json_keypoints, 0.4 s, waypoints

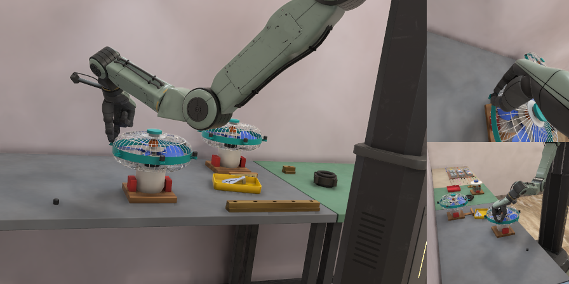R 749 5 173, 3 -2 -100, 44 -90 3, 3, tips 19 40 148, 22 69 151, 8 53 78, -14 51 69. Base. Camera -369 885 466, 62 -76 -20, -75 -65 12
{"arm": {"points": [745.4, 8.2, 292.8, 743.7, 15.5, 172.5, 753.6, -4.8, 173.2], "thumb": [19.4, 39.6, 148.2], "index": [21.6, 69.3, 150.6], "middle": [7.9, 53.2, 78.1], "ring": [-14.1, 51.4, 68.7]}, "base": [0.0, 0.0, 0.000]}

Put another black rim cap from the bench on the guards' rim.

{"arm": {"points": [745.2, 9.2, 288.7, 744.1, 15.3, 168.4, 752.8, -2.7, 169.1], "thumb": [20.4, 45.9, 146.6], "index": [22.5, 63.4, 147.9], "middle": [7.9, 53.1, 77.9], "ring": [-14.2, 51.4, 68.6]}}
